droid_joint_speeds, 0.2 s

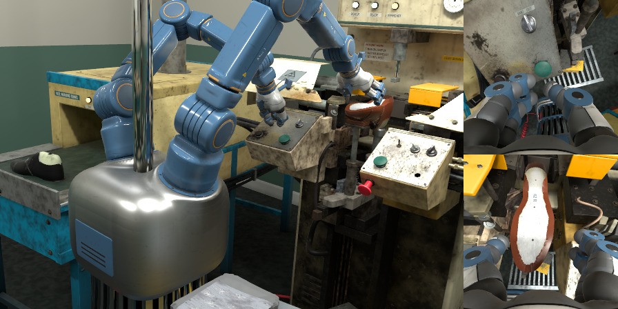R joints -9 17 -17 102 -27 11 98, 607 -280 1149, 76 -1 -65, 1 -100 3, 87, tips 0 -56 116, 15 54 117, -15 53 117. L joints -3 45 51 113 95 -67 -8, 449 -77 1056, 51 0 -86, -22 -97 -13, 8, tips 0 15 117, 15 -16 118, -15 -16 118. Torso joints 187. Camera -756 -957 1374, 72 63 -29, 67 -74 4

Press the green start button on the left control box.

[0.03, -0.48, 0.02, 0.36, 0.03, 0.23, -0.15, 0.27, 0.000, 0.000, 0.000, 0.000, 0.000, 0.000, 0.000, 0.000, 0.000, -0.07, 0.12, -0.08, -0.07, -0.08, 0.00, 0.05, 1.00, 0.000, -0.016, -0.004, 0.000, 0.020, 0.007, 0.000, 0.021, 0.003, 0.000]
